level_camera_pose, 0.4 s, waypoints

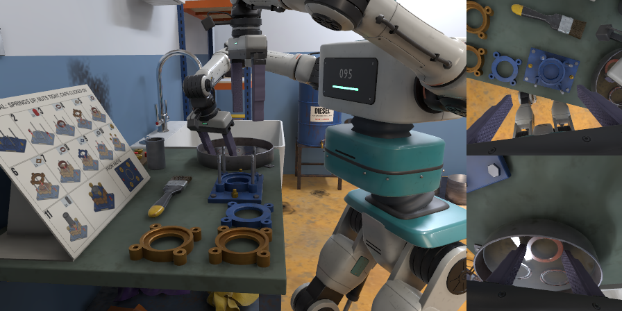R -37 310 1082, 24 89 39, -86 1 52, 70. L 29 127 835, 0 100 0, -30 0 95, 128. Base. Camera 331, -1 27 96, 100 2 0
R491577521524589539414501552070 L507532459500600500470500595128 B500500500

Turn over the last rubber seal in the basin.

R491570519499600496411501546069
